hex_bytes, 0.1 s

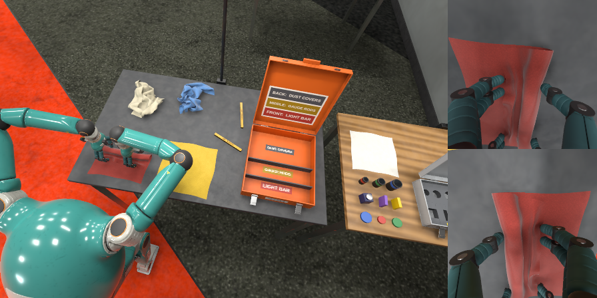R -406 1091 505, 1 100 0, -19 0 -98, 60, tips 0 -40 145, 12 37 147, -12 37 147. L -549 1092 535, 1 100 0, 18 0 98, 60, tips 0 39 145, 12 -38 147, -12 -38 146. Base. Camera 1124, 4 89 46, 100 -5 0

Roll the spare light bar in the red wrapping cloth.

80181F7EB8008008008648008008008008008008008008008047E37E9800800800868800800800800800800800800800800800800
